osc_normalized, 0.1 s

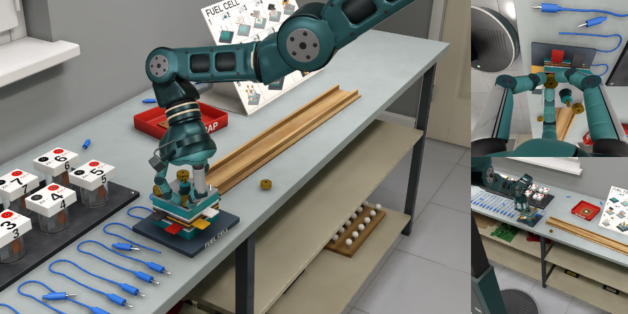R 516 157 99, 5 -1 -100, 92 -39 5, 16, tips 0 -14 149, 15 9 150, -16 9 151. Base. Camera -174 933 744, 53 -70 -48, -80 -60 0

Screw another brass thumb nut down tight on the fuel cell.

[0.000, 0.000, 0.000, 0.000, 0.000, 0.000, 0.51, 0.000, -0.052, 0.055, 0.037, 0.025, 0.096, -0.043, 0.025, 0.106, 0.000, 0.000, 0.000]
